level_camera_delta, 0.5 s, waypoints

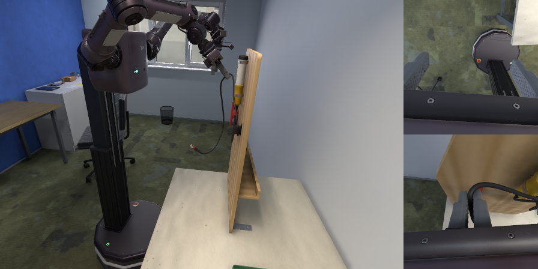R 119 156 930, 67 75 -3, 7 -10 -99, 6. L 90 199 1319, 0 100 0, -21 0 -98, 110. Base. Camera 760, 2 43 90, 100 -6 0

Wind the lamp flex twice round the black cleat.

R502587539495490499499 L500500501500500500500 B500500500
